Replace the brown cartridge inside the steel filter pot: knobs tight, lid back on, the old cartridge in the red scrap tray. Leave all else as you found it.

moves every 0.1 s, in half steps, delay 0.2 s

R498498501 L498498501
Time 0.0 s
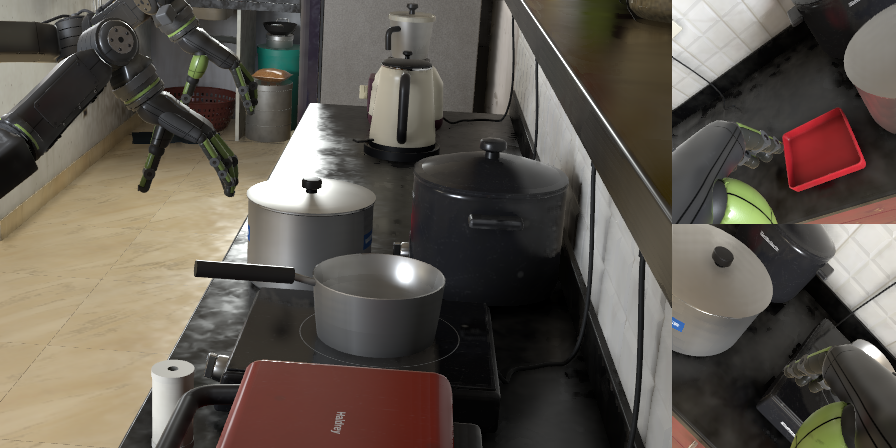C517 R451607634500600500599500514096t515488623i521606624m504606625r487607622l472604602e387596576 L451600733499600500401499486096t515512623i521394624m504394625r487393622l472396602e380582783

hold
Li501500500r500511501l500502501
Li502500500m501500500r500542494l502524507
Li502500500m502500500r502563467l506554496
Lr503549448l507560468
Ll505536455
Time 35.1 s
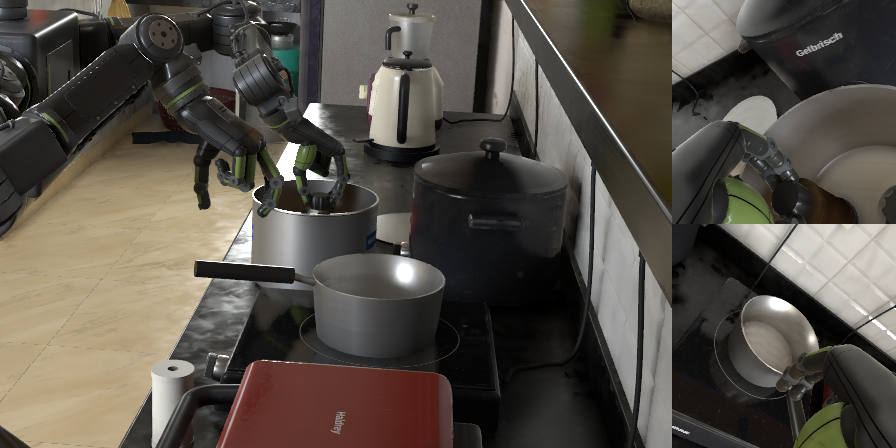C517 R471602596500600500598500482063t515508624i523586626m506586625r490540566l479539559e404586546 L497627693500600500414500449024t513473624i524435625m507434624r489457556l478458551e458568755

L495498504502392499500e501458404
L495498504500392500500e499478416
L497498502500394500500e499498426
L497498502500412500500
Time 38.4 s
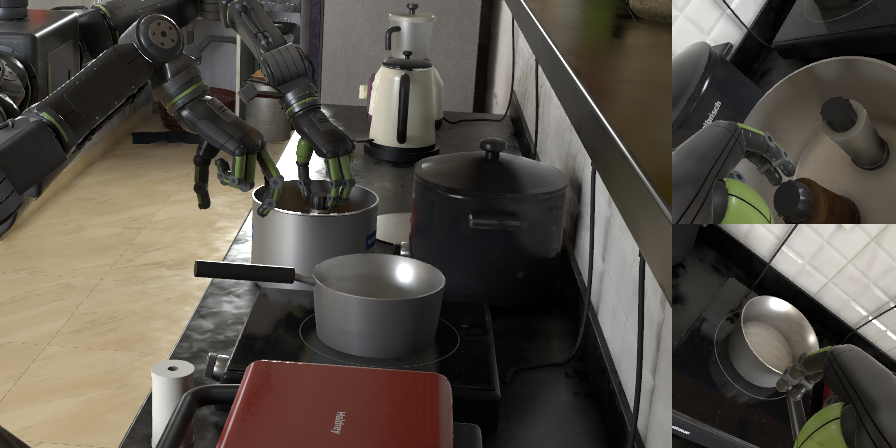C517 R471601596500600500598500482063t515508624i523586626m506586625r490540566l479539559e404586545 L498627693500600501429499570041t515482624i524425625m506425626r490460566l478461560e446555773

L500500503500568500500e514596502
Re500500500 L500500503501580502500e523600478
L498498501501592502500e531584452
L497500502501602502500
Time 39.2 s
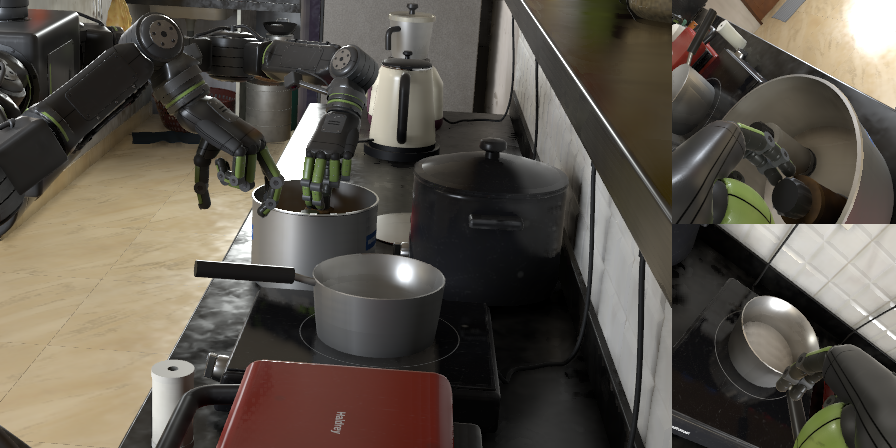C517 R471601596500600500598500482063t515508624i523586626m506586625r490540566l479539559e404585545 L498627693500600500549500587041t515482624i524425625m506425626r490460566l478461560e457583757

hold
hold
L498498504502500499500
hold
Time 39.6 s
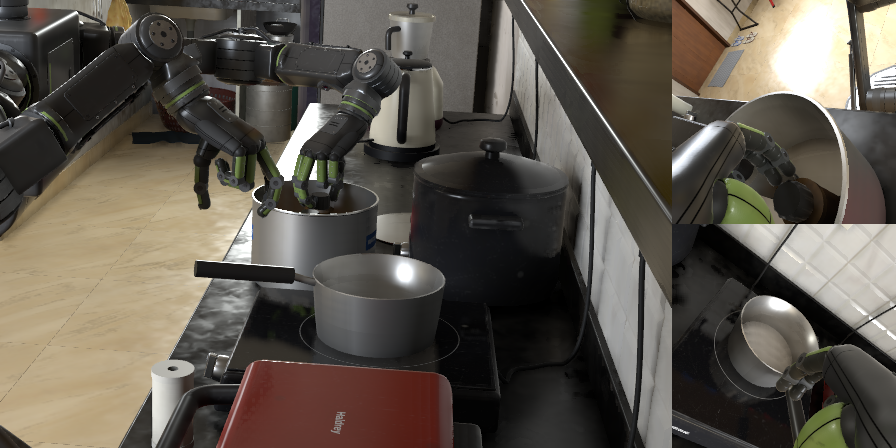C517 R471602596500600500598500482063t515508624i523586626m506586625r490540566l479539559e404585545 L498627693500600500571500570041t515482624i524425625m506425626r490460566l478461560e459581751

hold
L499498498t500492500i500507500m500509499
L499498498498498501500t500488500i500511500m500513499
L498498501498492501500t500489500i500511500m500513500
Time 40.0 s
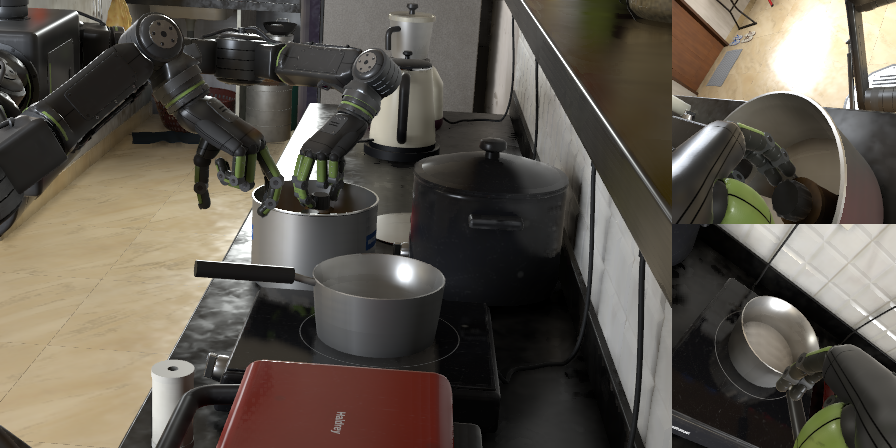C517 R471601596500600500598500482063t515508624i523586626m506586625r490540566l479539559e404585545 L498627693500600501571499570041t515481624i524426625m506425626r490460566l478461560e459581751

L498498504500484500500t500496500m500505500
L498498504500468500500t500496499i499501499m500500499e493498530
L498500504500450500500t502487496i499504498m500504497r500500498l501499498
L500498503499424498500t503480494i498508497m500508496r500500497
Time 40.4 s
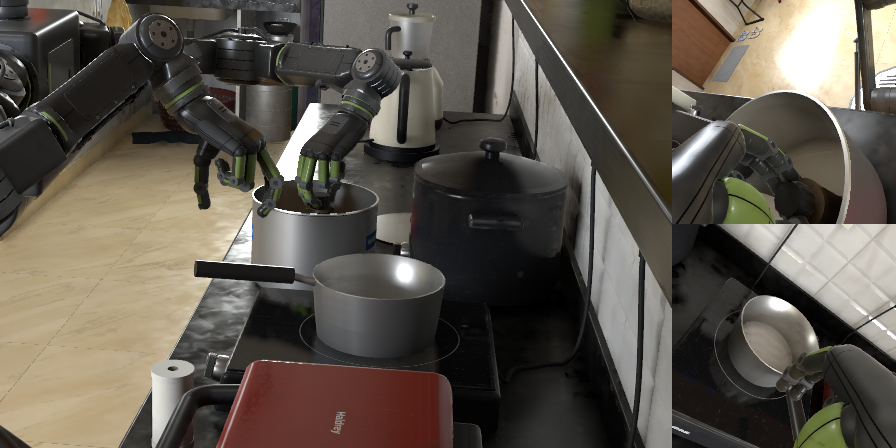C517 R471602596500600500598500482063t515508624i523586626m506586625r490540566l479539559e404585545 L498627692500600500567500574025t515475625i524434626m506436626r490460566l478461560e459581752

L500498503499404498500t504480494i498510497m500509496r500500497l501499497e462494586
L497496502499400498500t504480494i498511497m499510496r500500497
L497496502499404498500r500500497l500500498e465468564
L498496501499412498500r500500497l500500498e472456543
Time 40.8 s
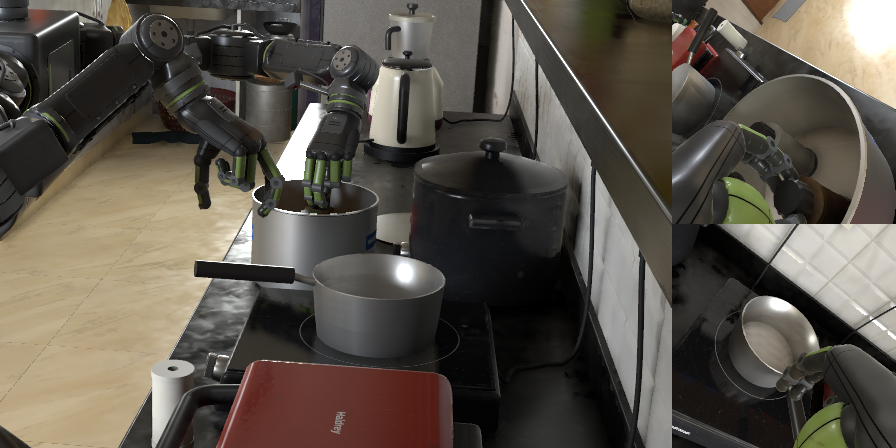C517 R471601596500600500598500482063t515508624i523586626m506586625r490540566l479539559e404586545 L498627693500600501521499598022t514472624i524434625m506436625r490460564l479460557e453581767

Re500498500 L498496501499418498500r500500497l500500498
L498496501499422498500
L498496501499424498500m500508497r500499497l500499498
L497496500499426498500e503468490
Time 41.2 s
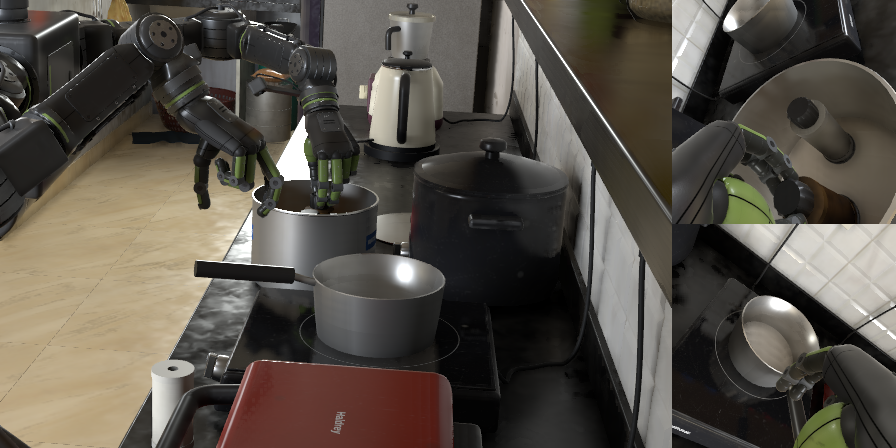C517 R471602596500600500598500482063t515508624i523586626m506586625r490540566l479539559e404586545 L498627693500600501457499590022t515472624i524434625m505437624r490460560l479460554e447573777

L497496500499424498500
L499496498499416498500r500499499l500499498
L499496498500408500500e530486447
L500496500500400500500
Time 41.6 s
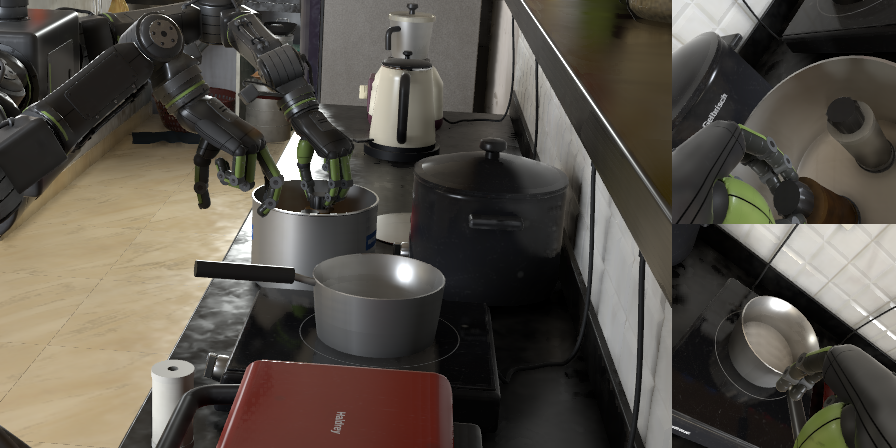C517 R471601596500600500598500482063t515508624i523586626m506586625r490540566l479539559e404585545 L498627693500600500416500554022t514472624i523434625m505437625r490459557l478459552e447566776

L500496500500394500500r500499499e540492417
L499496498499390498500
L499496498502392499500e535500404
L497496500501392502500e528498401
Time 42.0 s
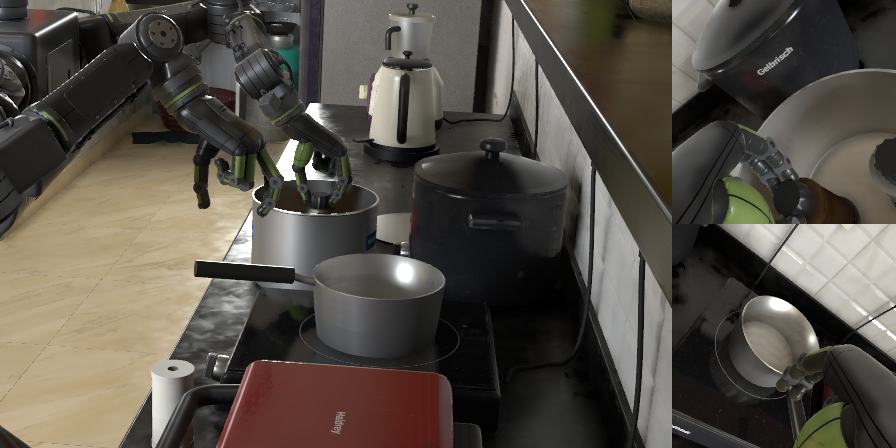C517 R471601596500600500598500482063t515508624i523586626m506586625r490540566l479539559e404585545 L498627693499600500401499486022t514473624i523434625m505437625r490458556l478458551e454564764

L497496500501392502500e519490403
L497498500501392502500e509472403
L497498500501392502500e503470405
L497496502501392502500e499480413
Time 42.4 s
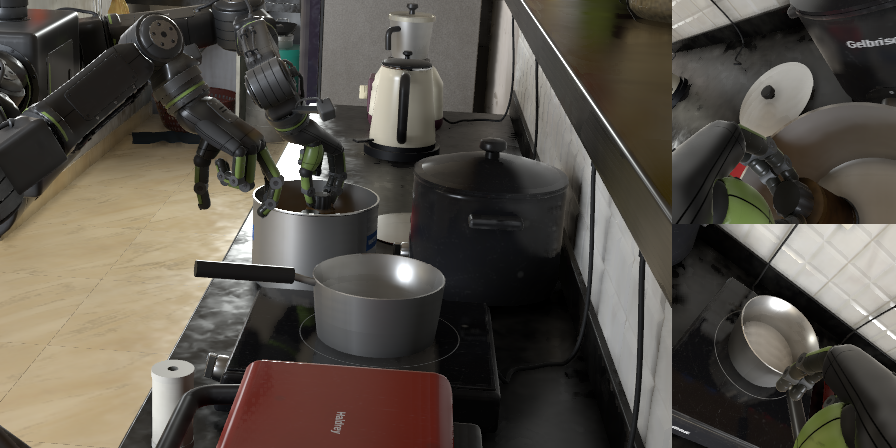C517 R471602596500600500598500482063t515508624i523586626m506586625r490540566l479539559e404585545 L498627693500600499440499420022t514472624i523434625m505437625r490458556l478458551e459563744

L498496501500392500500e499498426
L498496501500408500500
L497496502498432501500e508538474
L497496502498460501500
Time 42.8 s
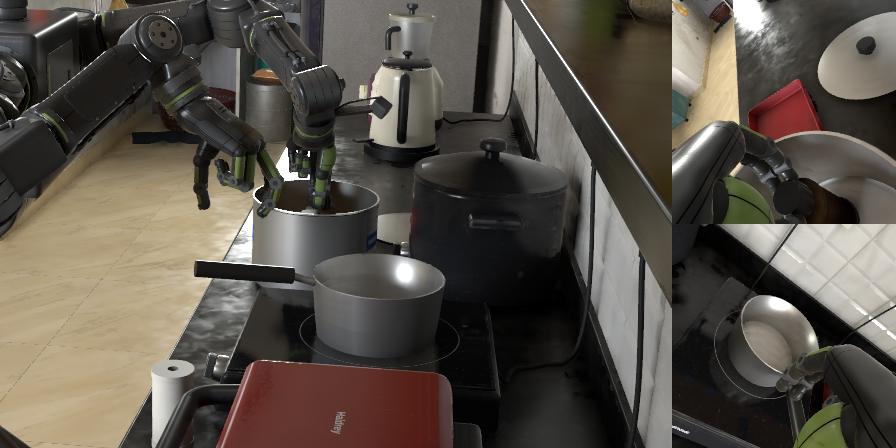C517 R471602595500600500598500482063t515508624i523586626m506586625r490540566l479539559e404586546 L498627693500600500515500401022t514472624i523434625m505437625r490458556l478458551e460559727

Lt505479494r500499500
hold
hold
L498496504t504482495i499509498m500507497
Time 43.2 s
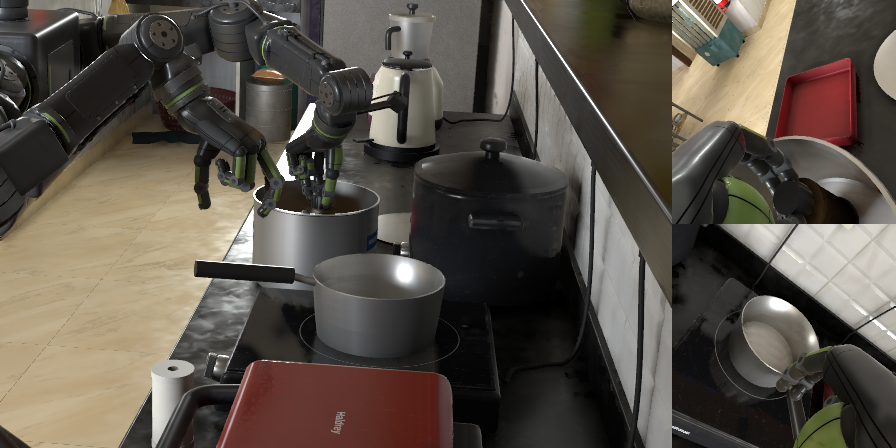C517 R471602596500600500598500482063t515508624i523586626m506586625r490540566l479539559e404585546 L498627693501600500546500411022t514473624i523434625m505437625r490458556l478458551e460564724

L501496504500502503500t502493498i500504499m500503499
L501496504500506500500t500501500i500499500m500499500
L500496503500516500500t500503500i500497500m500497500
L498492501500536500500t500504500i500495500m500495500e495474504
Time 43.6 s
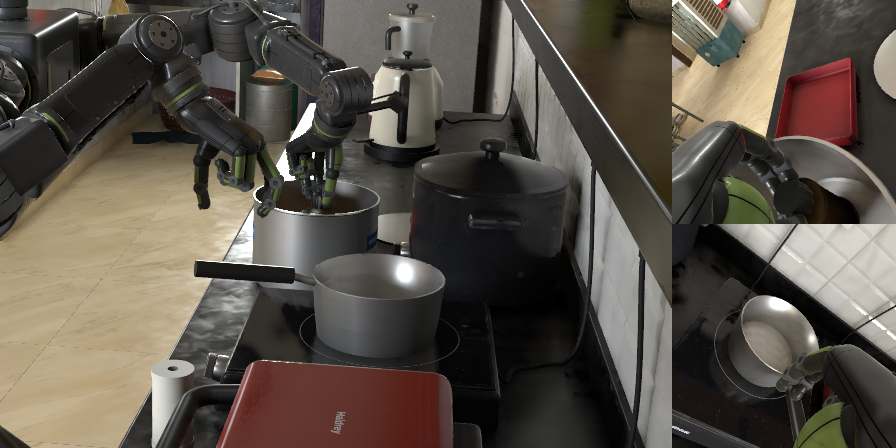C517 R471601596500600500598500482063t515508624i523586626m506586625r490540566l479539559e404585545 L498627693500600500545500411023t514473624i524434625m505437625r490457556l478458551e460564724

L497490502500558500500t500507500i500492500m500490500r500502503l500501503e492458513
L497488502500584500500t501506500i500495500m501489500r500501503e490452530
L497488502501606502500t501503500m501494500r500502506l501502506e489454548
L497490502501616502500m501499500r500500504l501501503e489466566
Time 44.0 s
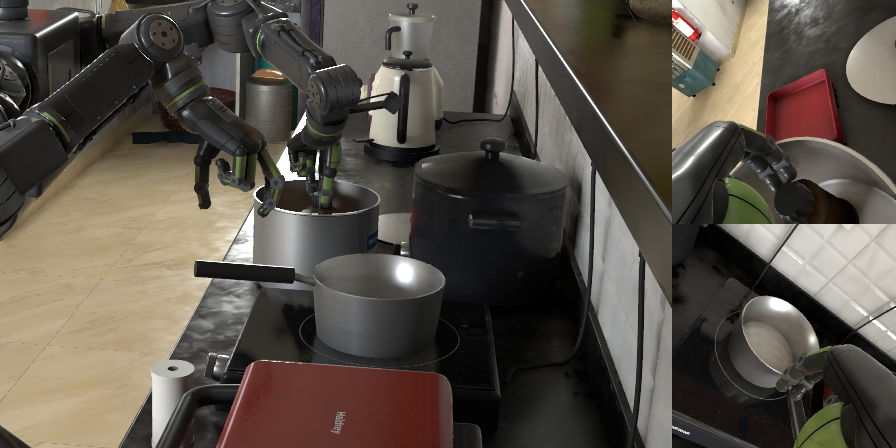C517 R472602596500600500598500482063t515508624i523586626m506586625r490540566l479539559e404585546 L498626693501600500521500402034t514478624i524428625m505430625r490458557l478458551e459559726

L500494503500616500500r500500502l500500503e488476577
L500504503500616500500r500500502l500500502
L500510503501616502500
L498510501501616502500r500500502e474498595
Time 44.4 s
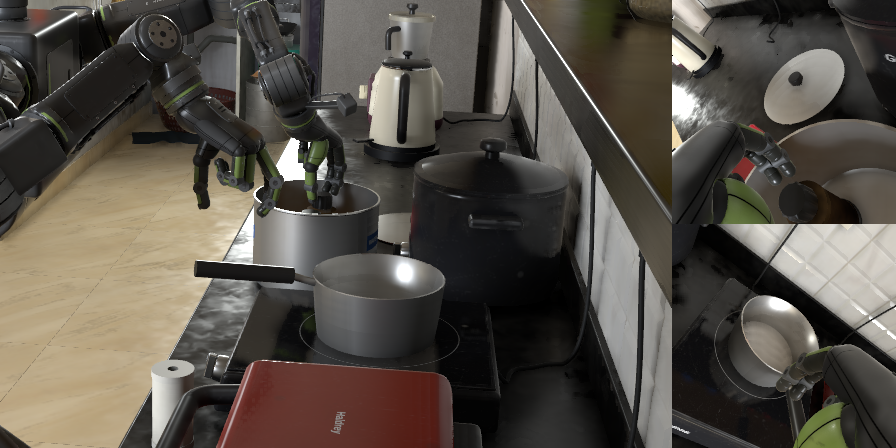C517 R471602596500600500598500482063t515508624i523586626m506586625r490540566l479539559e404585545 L498625693500600500443500418041t515481624i524426625m507425625r490459562l478460556e457551739

L498504501498614501500r500500502l500500501e468502597
L497500502498610501500
L497500502500604500500r500501501e469516576
L500500503500592500500r500501501
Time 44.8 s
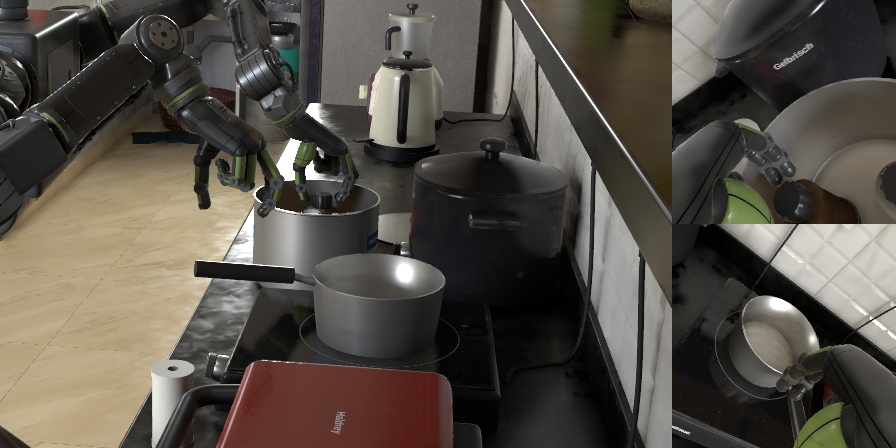C517 R471602596500600500598500482063t515508624i523586626m506586625r490540566l479539559e404585545 L498626693499600501401500490041t515481624i524426625m507425625r490459565l478460558e452551759

L501498502498576501500l501501501
L501498502498566501500
L501498502498564501500
L501498502498562501500
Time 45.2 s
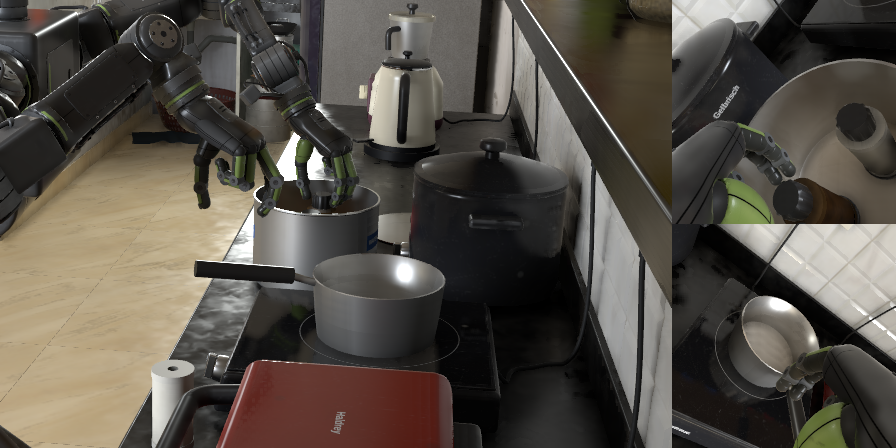C517 R471601596500600500598500482063t515508624i523586626m506586625r490540566l479539559e404585545 L498627693500600501416499555041t515481624i524426625m507425625r490460566l478461559e446553772

L500500503500564500500e506572518
L498500501499564498500e510592513
L498500504500570500500e518596491
L498498501500586500500e525598466
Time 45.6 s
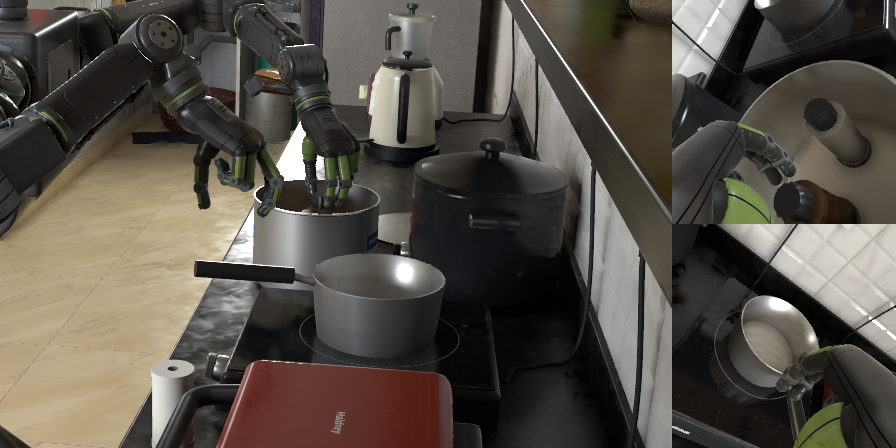C517 R471601596500600500598500482063t515508624i523586626m506586625r490540566l479539559e404585545 L499626692500600501450499587041t515481624i524426625m507425625r490460566l479461560e447562775

L497500502501600502500
L498500501501608502500
L497498500500610500500
L496498498500592500500
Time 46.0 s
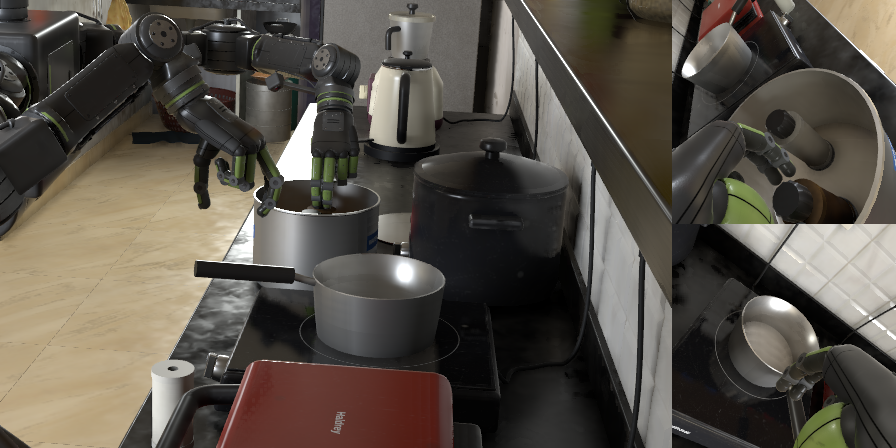C517 R471601596500600500598500482063t515508624i523586626m506586625r490540566l479539559e404586545 L499627693500600500508500600041t515481624i524426625m507425625r490460566l479461560e452581769

L496496498502566499500e525486426
Re500498500 L497496502502534499500
L498496504
hold
